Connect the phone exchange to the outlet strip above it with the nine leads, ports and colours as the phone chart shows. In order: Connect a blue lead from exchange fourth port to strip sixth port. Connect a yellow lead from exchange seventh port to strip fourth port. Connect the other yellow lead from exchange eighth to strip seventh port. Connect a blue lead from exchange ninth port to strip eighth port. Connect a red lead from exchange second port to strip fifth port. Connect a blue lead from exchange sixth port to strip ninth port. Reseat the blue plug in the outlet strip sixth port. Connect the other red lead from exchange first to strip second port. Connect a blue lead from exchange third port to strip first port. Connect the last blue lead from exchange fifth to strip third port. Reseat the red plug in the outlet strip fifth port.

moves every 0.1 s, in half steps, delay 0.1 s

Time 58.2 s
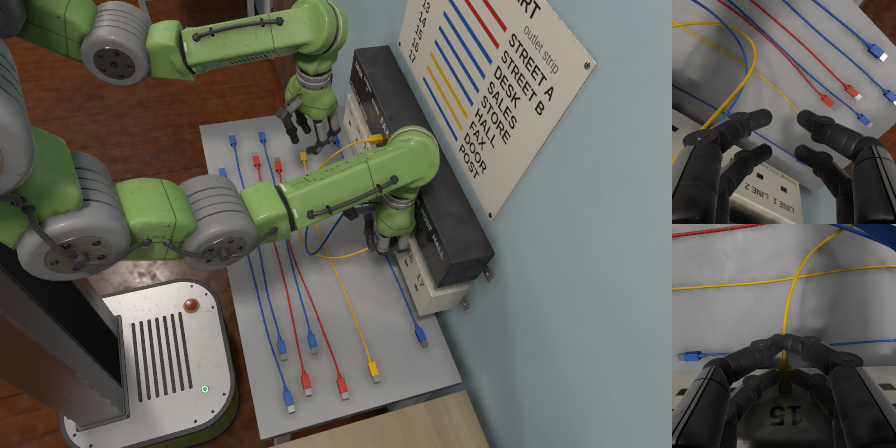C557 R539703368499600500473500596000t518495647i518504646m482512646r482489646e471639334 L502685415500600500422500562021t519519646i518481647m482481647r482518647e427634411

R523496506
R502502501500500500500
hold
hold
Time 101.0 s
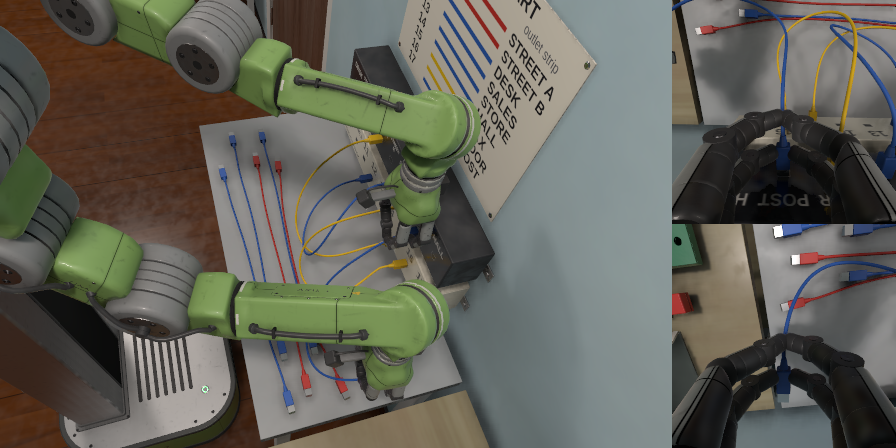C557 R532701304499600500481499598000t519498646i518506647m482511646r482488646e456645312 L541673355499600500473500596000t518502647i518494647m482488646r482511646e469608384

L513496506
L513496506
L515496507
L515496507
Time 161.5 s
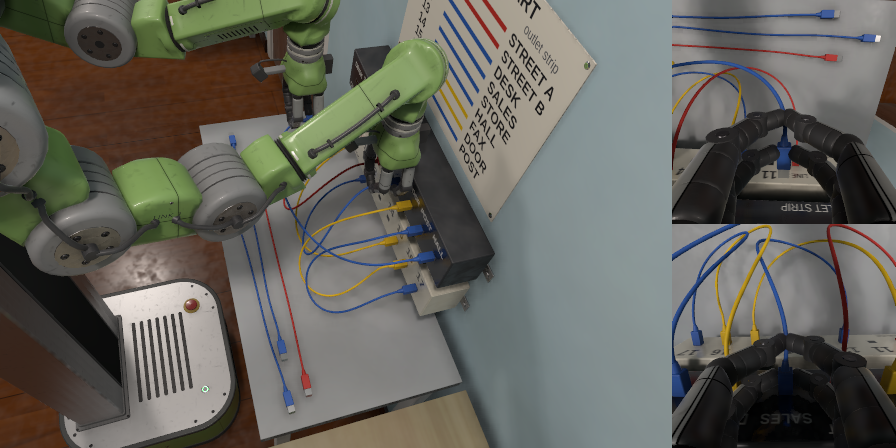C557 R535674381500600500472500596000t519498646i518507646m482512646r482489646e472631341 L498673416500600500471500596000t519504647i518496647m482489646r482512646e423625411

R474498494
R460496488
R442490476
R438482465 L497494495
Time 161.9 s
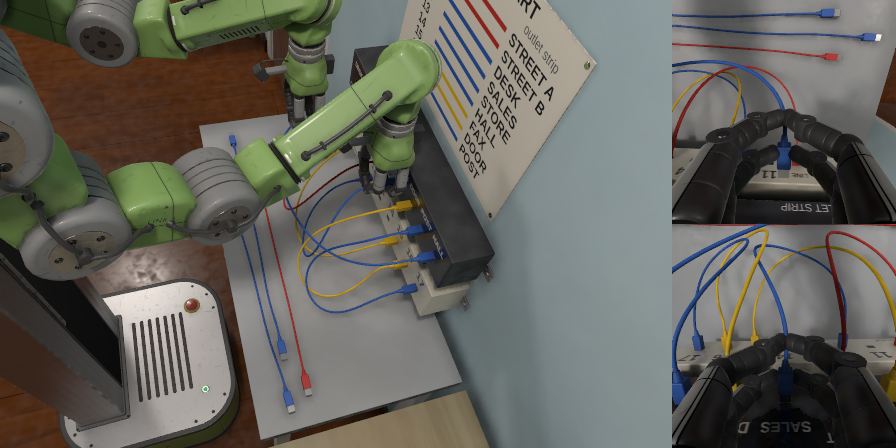C557 R530673379500600500472500596000t519498646i518507646m482512646r482489646e466633338 L499673417500600500471500596000t519504647i518496647m482489646r482512646e423625411

R454484445 L509486476
R478488426 L523476452
R495494411 L535474428
R501498400 L543478412500502500500
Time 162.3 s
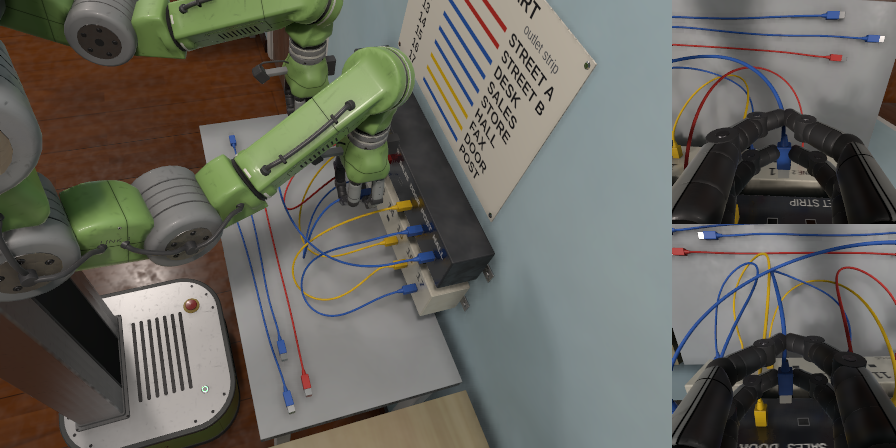C557 R522670369501600500472500596000t519498646i518507646m482512646r482489646e459634331 L500670412500600500471500596000t519504647i518496647m482489646r482512646e425624410

R503496394 L544486404
R503494392 L542496403
R510492392 L543508409500502497500
R519490397 L546520418
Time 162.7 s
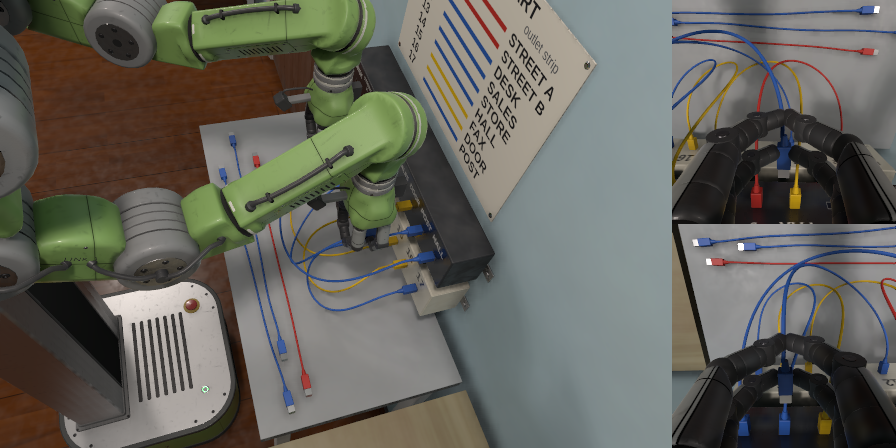C557 R523669345500600501472499596000t519498646i518507646m482512646r482489646e454633321 L511668390499600500472499596000t519504647i518496647m482489646r482512646e438619403

R520492415 L544538440
R516494436 L541554459
R509496466 L533566478
L527570489
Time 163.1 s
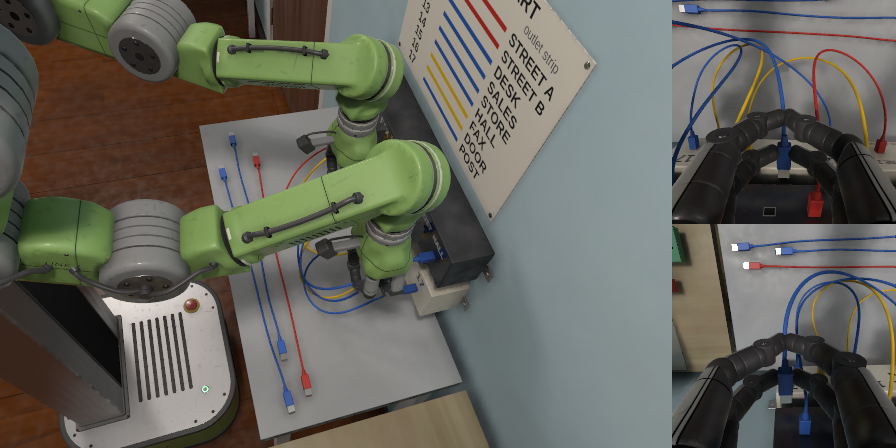C557 R527668330500600501472499596000t519498646i518507646m482512646r482489646e455631318 L520675379499600501472499596000t519504647i518496647m482489646r482512646e446620398

L518574494
L514576496
L509580502
Re490472500 L508578509
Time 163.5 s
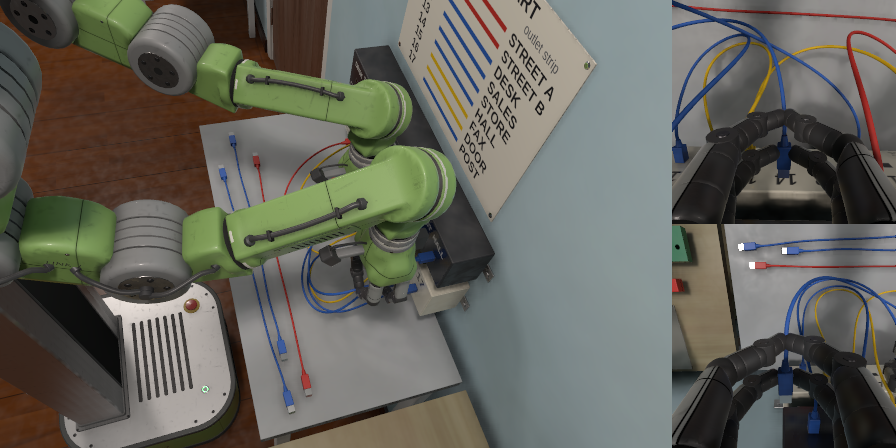C557 R527668328500600500472500596000t519498646i518507646m482512646r482489646e455631318 L525693376499600500472500596000t519504647i518496647m482489646r482512646e452625396

Re490472500 L511556514
Re490472500 L517530517
R497498500 L513512513
hold
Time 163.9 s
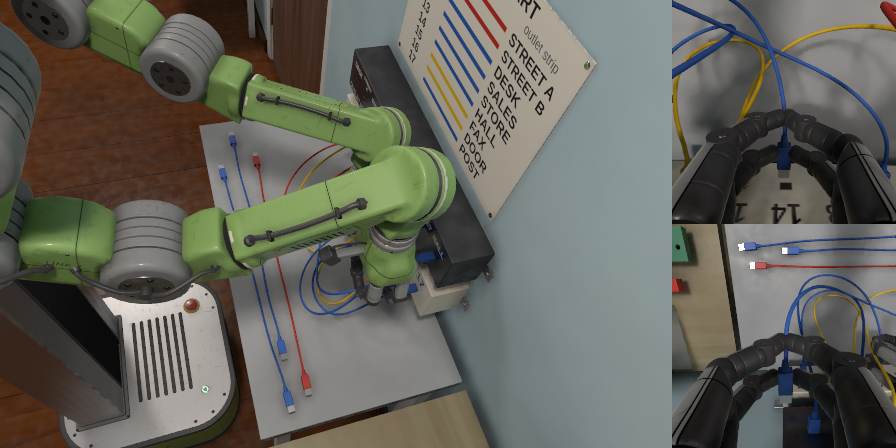C557 R528668328500600500472500596000t519498646i518507646m482512646r482489646e455631318 L528703378500600500472500596000t519504647i518496647m482489646r482512646e454626397

hold
Re490472500
Re490472500
Re490472500
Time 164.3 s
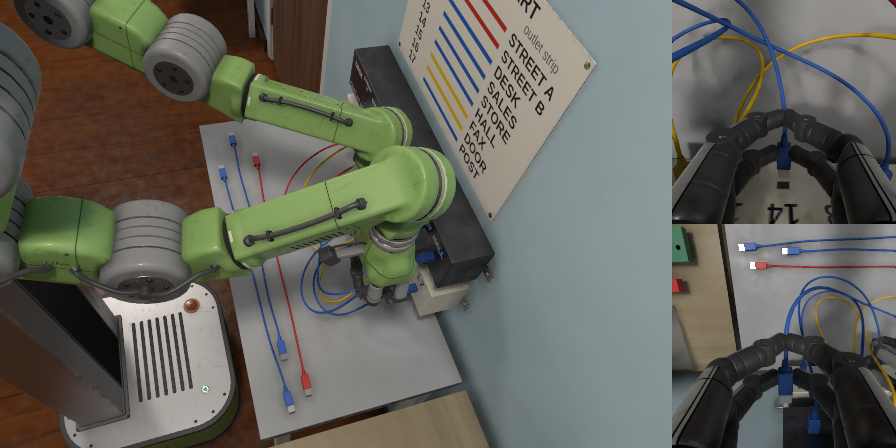C557 R527668328500600500472500596000t519498646i518507646m482512646r482489646e455631318 L529703379500600500472500596000t519504647i518496647m482489646r482512646e454627397

hold
R497498503
R497498503
L497498500500502500500
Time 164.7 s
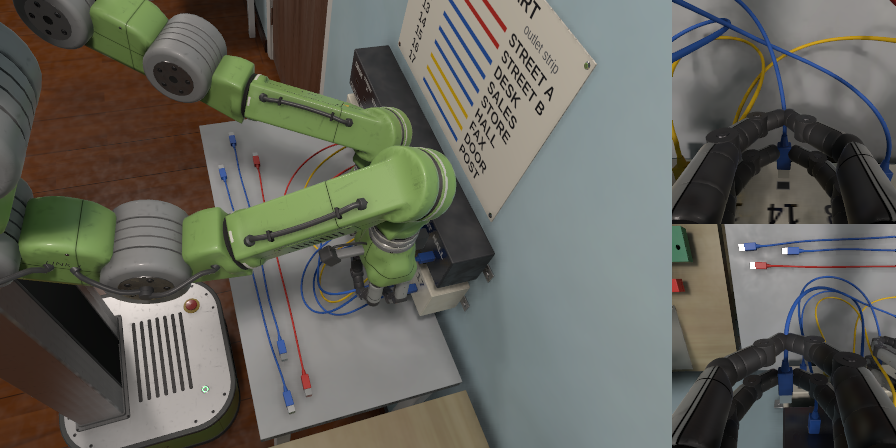C557 R527668328500600500472500596000t519498646i518507646m482512646r482489646e455631318 L529703379500600500472500596000t519504647i518496647m482489646r482512646e454627397

Re490472500
L497498500500500500500
hold
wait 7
L502500504
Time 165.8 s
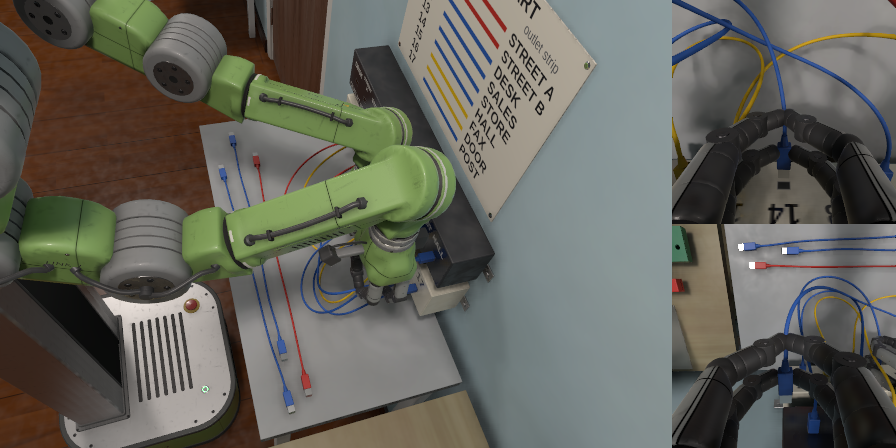C557 R527668328500600500472500596000t519498646i518507646m482512646r482489646e455631318 L529703378500600500473500596000t519504647i518496647m482489646r482512646e454627397

L506500505
L509498505
L510498503
L509500505
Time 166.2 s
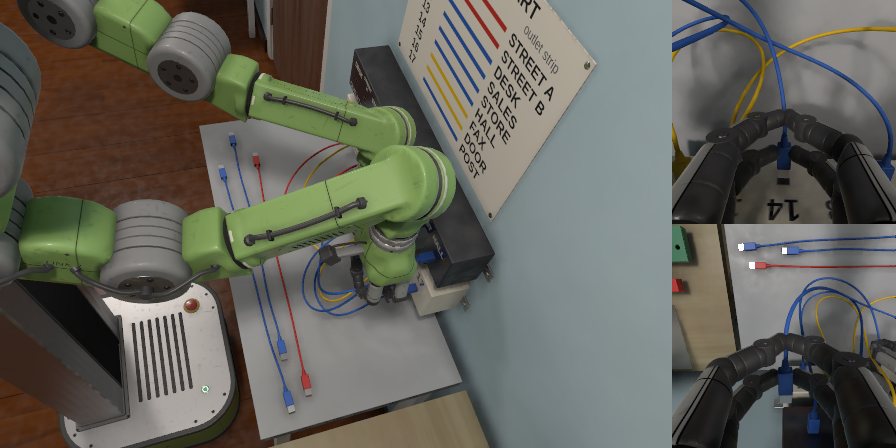C557 R527668328500600500472500596000t519498646i518507646m482512646r482489646e455631318 L531703379500600500473500596000t519504647i518496647m482489646r482512646e457626397

L507496503
L505496504
L506494502
L507494503
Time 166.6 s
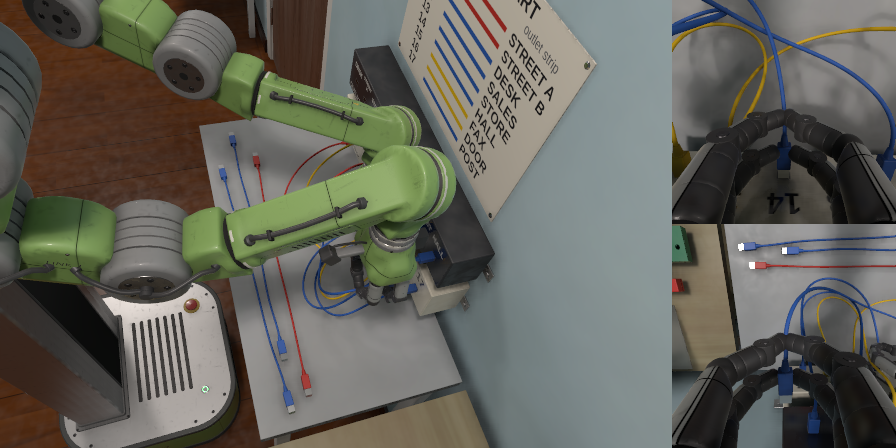C557 R527668328500600500472500596000t519498646i518507646m482512646r482489646e455631318 L532703380500600500473500596000t519504647i518496647m482489646r482512646e458625397

L509496505
L512496504
L513496506
L513496506
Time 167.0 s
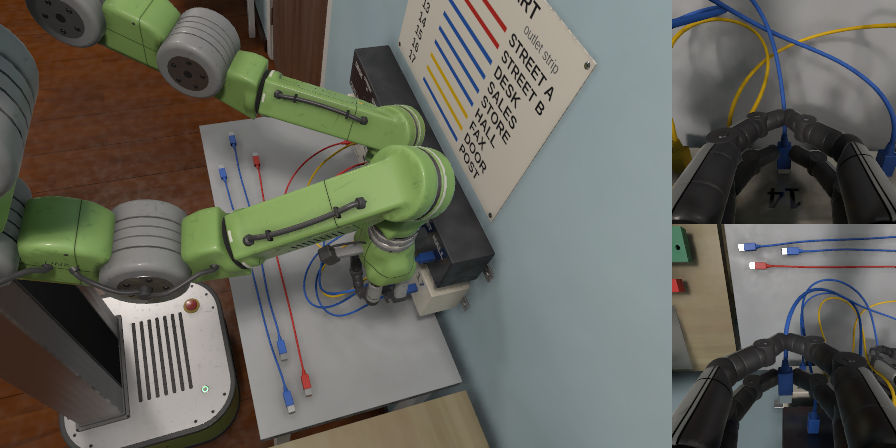C557 R527668328500600500472500596000t519498646i518507646m482512646r482489646e455631318 L533703380499600500473500596000t519504647i518496647m482489646r482512646e460624397

L513496506
L513496506
L515496507
L518496507
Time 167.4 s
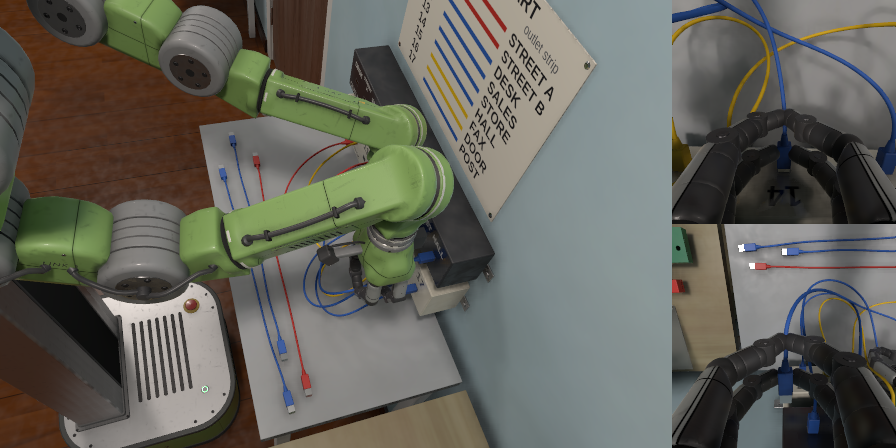C557 R527668328500600500472500596000t519498646i518507646m482512646r482489646e455631318 L534703380499600500473500596000t519504647i518496647m482489646r482512646e462623397

L518496507
L516498505
L513498506
L516496505
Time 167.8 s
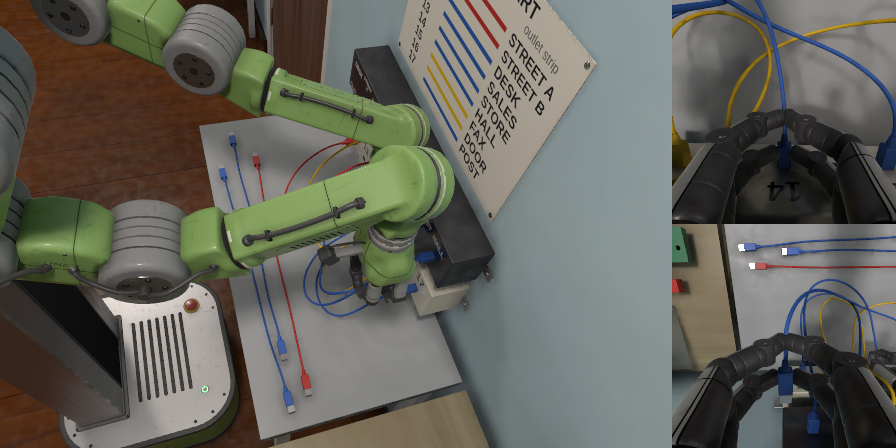C557 R527668328500600500472500596000t519498646i518507646m482512646r482489646e455631318 L535703380499600500473500596000t519504647i518496647m482489646r482512645e463622397

L518498507
L503502503500500500500
L502500501
hold
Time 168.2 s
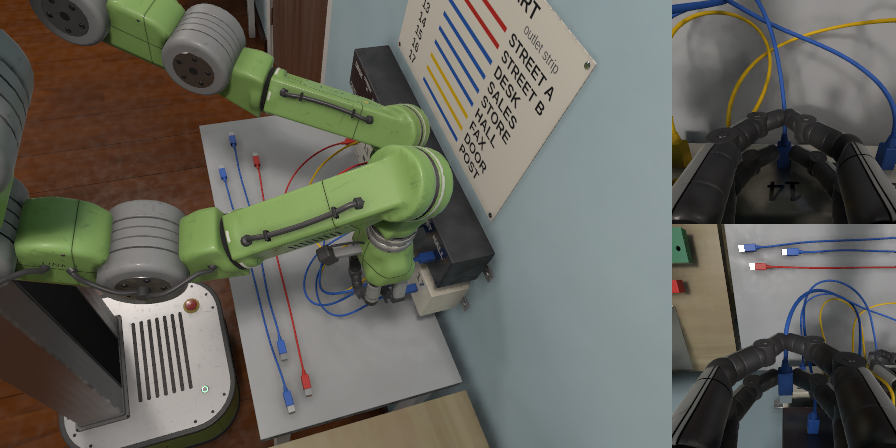C557 R527668328500600500472500596000t519498646i518507646m482512646r482489646e455631318 L535703380499600500473499596000t519504647i518496647m482489646r482512646e463622397

hold
hold
hold
L503498503500498497500
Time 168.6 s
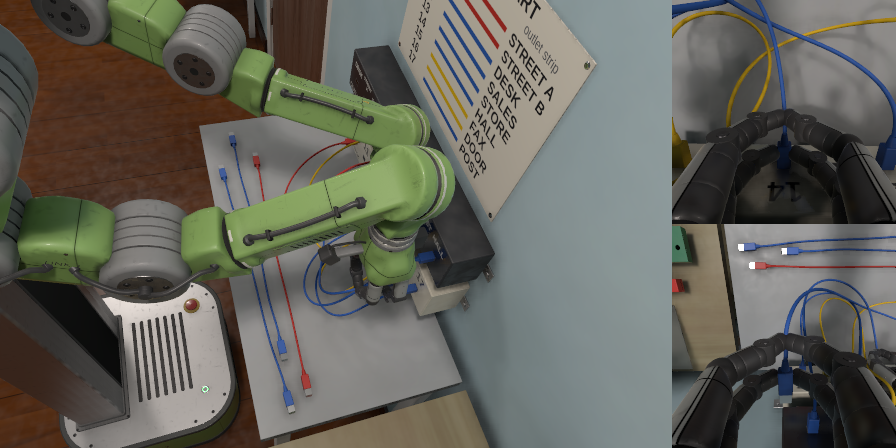C557 R527668328500600500472500596000t519498646i518507646m482512646r482489646e455631318 L535703380499600500473499596000t519504647i518496647m482489646r482512646e463622397

L500496503
L497496500
L494498501
L493498499
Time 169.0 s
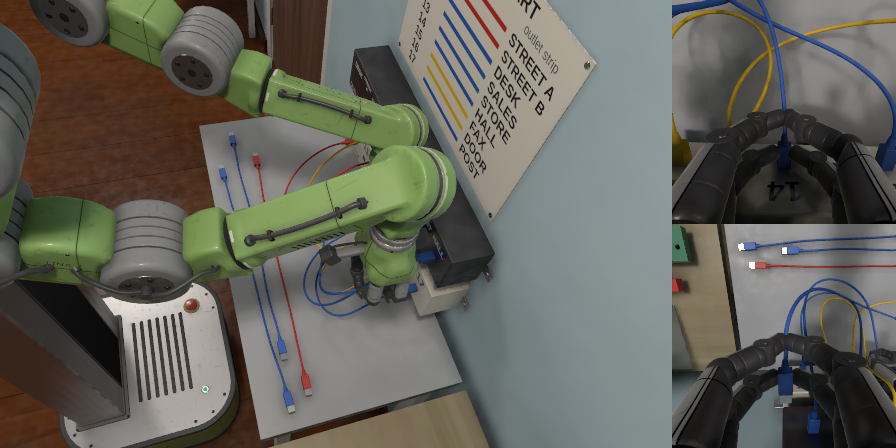C557 R528668328500600500472500596000t519498646i518507646m482512646r482489646e455631318 L535703380500600500472500596000t519504647i518496647m482489646r482512646e461623397

hold
L493498499
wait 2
Lt499471480i500540468m500539473r500461474
L494496501t500487490i500522485m500523487r500477488
L494494501t500507498i500496497m500501498r500498498
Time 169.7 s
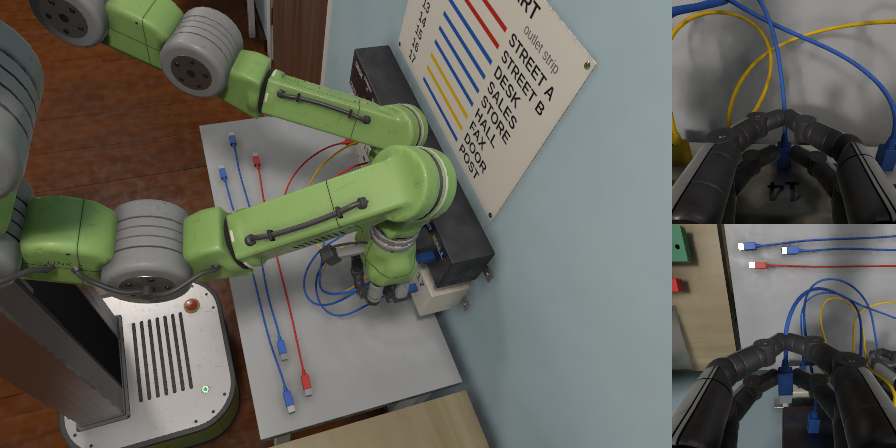C557 R528668328500600500472500596000t519498646i518507646m482512646r482489646e455631318 L535703380500600500472500596000t519504647i518495647m482489646r482512646e460623397

L493490499t500514500i500486500m500493501r500506501
L484480497t500514501m500492501r500507501
L472470493t500509501i500488502m500492501r500506501
L453458485500498500500m500496501r500503501
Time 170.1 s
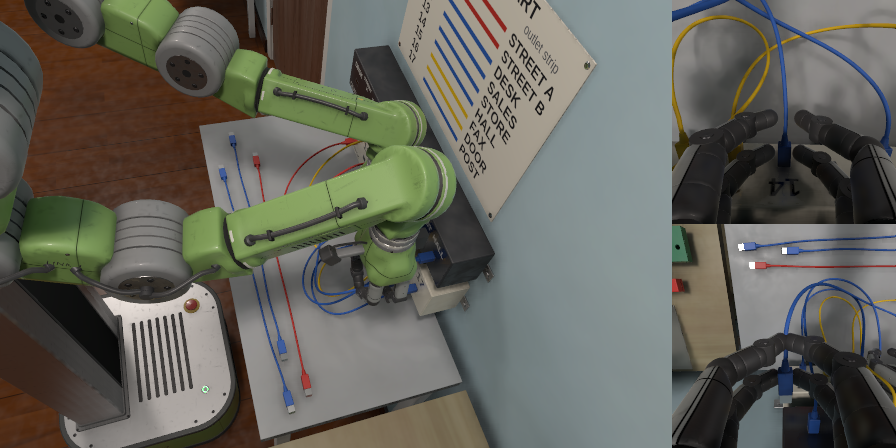C557 R527668328500600500472500596000t519498646i518507646m482512646r482489646e455631318 L533700380500600500472500596017t519518646i518485646m482483646r482518646e459623397

L438446478499494502500i500498500m500499500
L432436473499488502500t500499500m500501500r500499500
L432430479500482503500
L433430494500476503500
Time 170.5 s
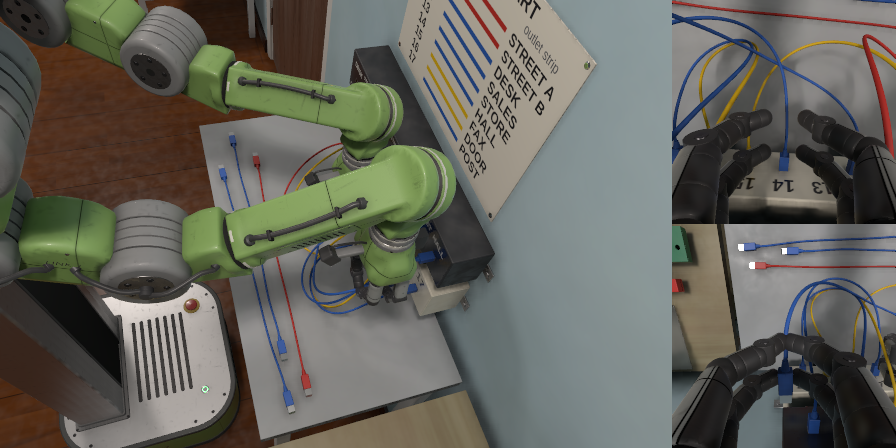C557 R527668328500600500472500596000t519498646i518507646m482512646r482489646e455631318 L521688375501600500467501594021t519519646i518482646m482481647r482519647e447624397

R498498506 L433436513499470504500m500501500
R498500532 L437454536499464504500
R496502559e503492515 L445472556501462506500e473492514
R495502586 L454492576501462506500e460506530
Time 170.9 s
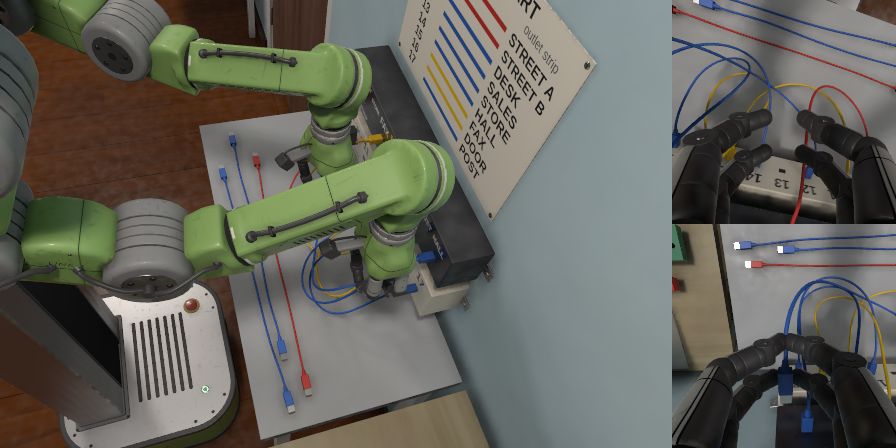C557 R527668332500600500472500596000t519498646i518507646m482512646r482489646e456631319 L508676379500600500446500584021t519518646i518482646m482482647r482519647e435621400

R491502601 L463506591499462504500e462514531
R484500605 L465518600499462504500
R479496602501502498500 L471522603502464504500
R476500599 L470528604502464504500
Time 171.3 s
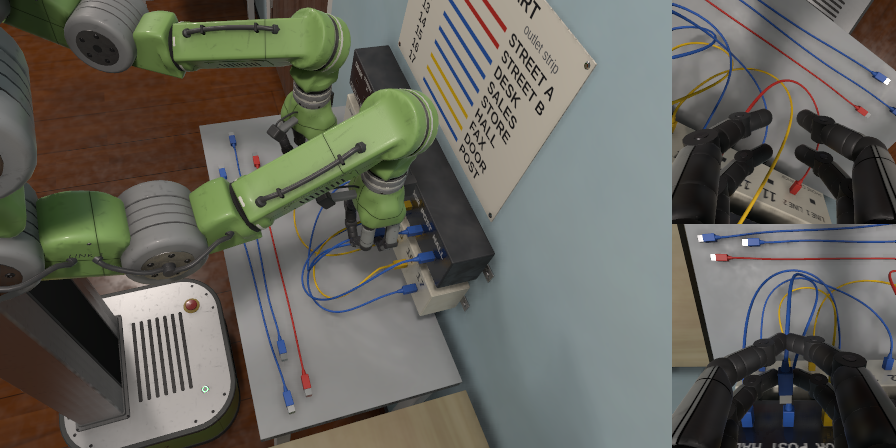C557 R525669353500600499472501596000t519498646i518507646m482512646r482489646e458631325 L500678398498600498425499566021t519518646i518482646m482482647r482519647e426624406

R479506596 L470532597502466504500
R497516590e519488536 L473530581503470503500e490508510
R517522581 L481524559502478501500e488512511
R530516555 L489512532503488500500
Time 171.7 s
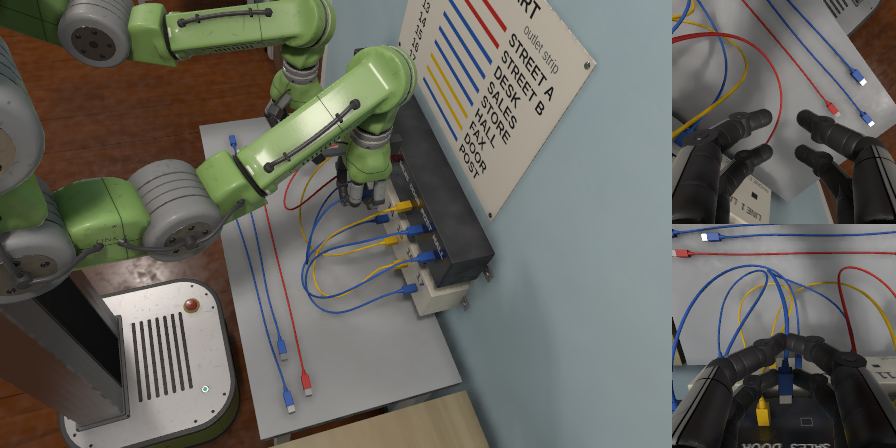C557 R523671373500600499473501596000t519498646i518507646m482512646r482489646e460631332 L495684417496600498412497547021t519518646i518482646m482482647r482519647e421626411

R530508530
R521498509
L498500496500500500500
hold
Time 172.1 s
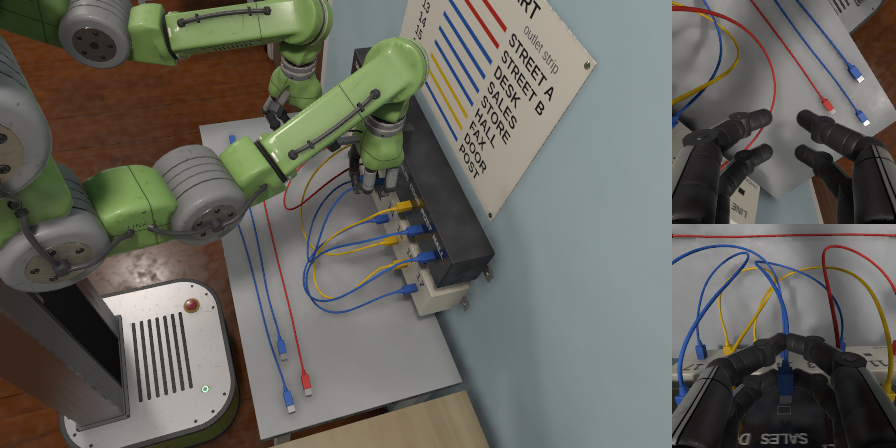C557 R529673379500600499473501596000t519498646i518507646m482512646r482489646e466630338 L494685420496600499410497544021t519518646i518482646m482482647r482519647e420627411

hold
hold
hold
hold
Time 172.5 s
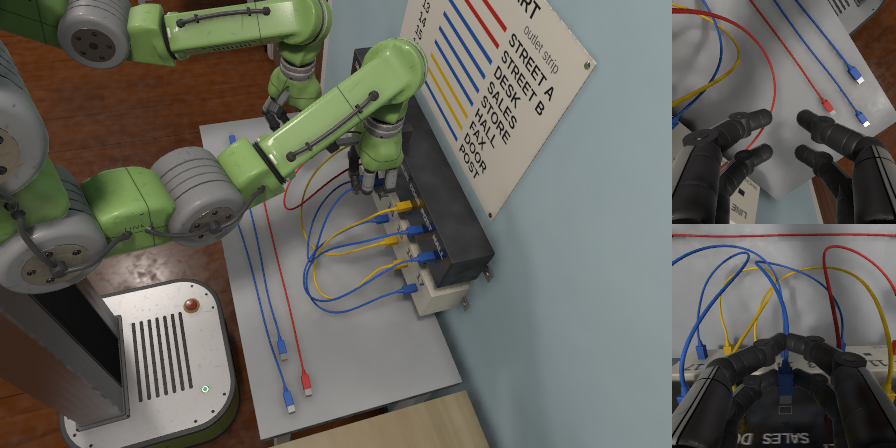C557 R528673379500600500473500596000t519498646i518507646m482512646r482489646e466630338 L494685420496600499410497544021t519518646i518482646m482482647r482519647e420627411

R500500497
hold
hold
hold
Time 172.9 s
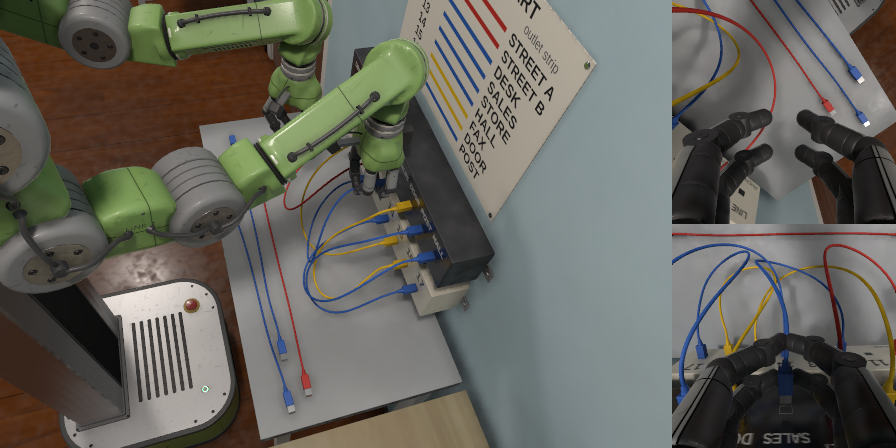C557 R529673379500600500473500596000t519498646i518507646m482512646r482489646e466630338 L494686419496600499410497544021t519518646i518482646m482482647r482519647e420627411

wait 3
R503500500
R506502502
R509502502
R509502502
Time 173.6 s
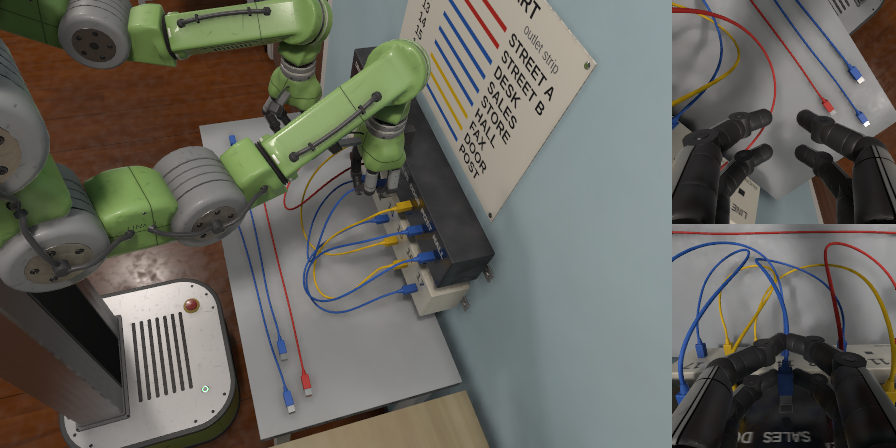C557 R530674379500600500473500596000t519498646i518507646m482512646r482489646e467630338 L494685419496600499410497544021t519518646i518482646m482482647r482519647e420627411

R509500502
R509500502
R507498501
R504496501
